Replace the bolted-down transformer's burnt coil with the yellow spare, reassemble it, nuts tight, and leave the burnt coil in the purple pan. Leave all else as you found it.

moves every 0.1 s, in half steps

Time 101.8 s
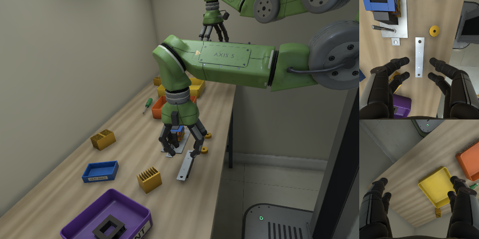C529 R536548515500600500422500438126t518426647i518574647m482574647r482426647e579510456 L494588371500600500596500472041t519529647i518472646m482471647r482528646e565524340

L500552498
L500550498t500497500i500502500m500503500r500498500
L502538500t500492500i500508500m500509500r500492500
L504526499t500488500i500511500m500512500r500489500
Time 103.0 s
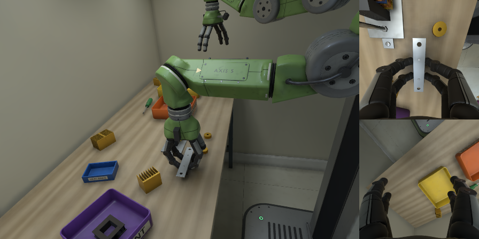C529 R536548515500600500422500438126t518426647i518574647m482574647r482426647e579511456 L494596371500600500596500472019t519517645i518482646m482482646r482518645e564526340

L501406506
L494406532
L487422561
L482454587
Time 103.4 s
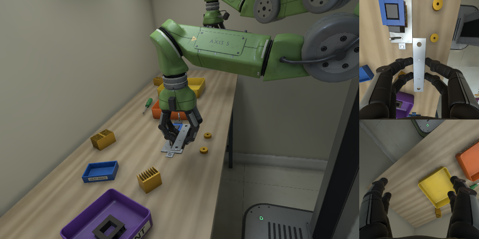C529 R536548515500600500422500438126t518426647i518574647m482574647r482426647e579511456 L493578378500600500596500472019t519517645i518482646m482482646r482518645e561520342

L480482601
L481494603
L482496597
L488496576
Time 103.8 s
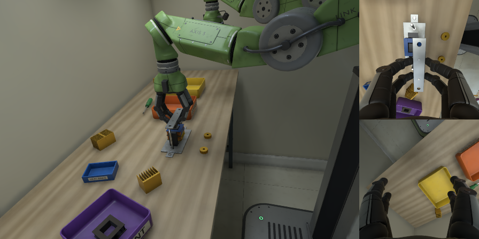C529 R536548515500600500422500438126t518426647i518574647m482574647r482426647e579511456 L488576400500600499596499472019t519517645i518482646m482482646r482518645e548517353

L493498550
L498498523
hold
hold
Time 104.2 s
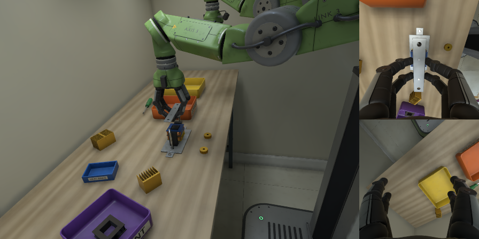C529 R536548515500600500422500438126t518426647i518574647m482574647r482426647e579511456 L487576407500600500596500472019t519517645i518482646m482482646r482518645e545516357

hold
L500496498
hold
L500506498
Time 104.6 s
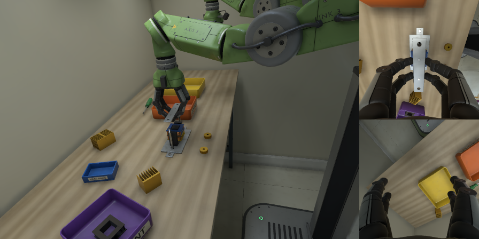C529 R536548515500600500422500438126t518426647i518574647m482574647r482426647e579511456 L487576407500600500596500472019t519517645i518482646m482482646r482518645e545516357

L502520498502502500500
L502526498
L502522498502502500500
L502520498t500488495i500519492m500519492r500482493
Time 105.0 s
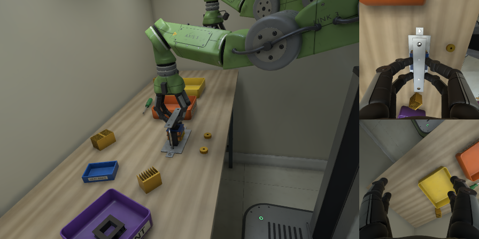C529 R536548515500600500422500438126t518426647i518574647m482574647r482426647e579511456 L487581407501600501596500471019t519517645i518482646m482482646r482518645e545518356

L500520498t500499500i500501500m500501500r500499500
L502518498t500501500i500499500m500499500r500501500
L502514498t500501500i500499500m500499500r500501500
L502510498t500502499i500499499m500499499r500501499
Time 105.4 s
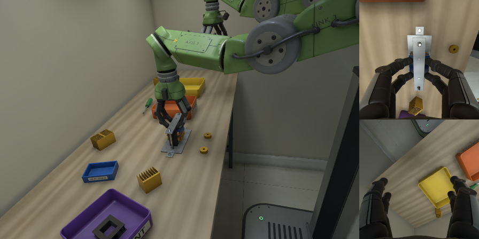C529 R536548515500600500422500438126t518426647i518574647m482574647r482426647e579511456 L486586407501600501596500471023t519519646i518480646m482480646r482520646e545520356

L502506498t500503500i500498500m500498500r500502500
Lt500509500i500491500m500491500r500508500
Lt500508501m500491501r500509501
Li500494501r500507501
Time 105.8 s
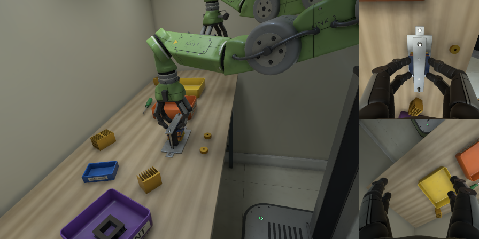C529 R536548515500600500422500438126t518426647i518574647m482574647r482426647e579511456 L487587407501600501596500471034t519525646i518475646m482476646r482524646e545520356

Lm500497501
L504488497m500499500
L505470495
L517456483498488500500i500501500m500502500r500499500e512492490
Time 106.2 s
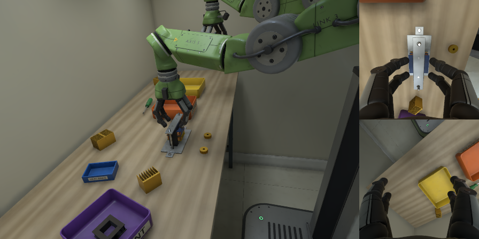C529 R536548515500600500422500438126t518426647i518574647m482574647r482426647e579511456 L487585407501600501596500471041t519529646i518471647m482471647r482529647e546519356

L538450462496466499500t500495499i500508498m500509498r500492498e530490474
L556464443493448497500t500498500i500502500m500502500r500498500e547490459
L570490428491434498500t500496499i500505499m500505499r500495499e559502448
L572518426491432498500t500490498i500513497m500513497r500487497e563516445
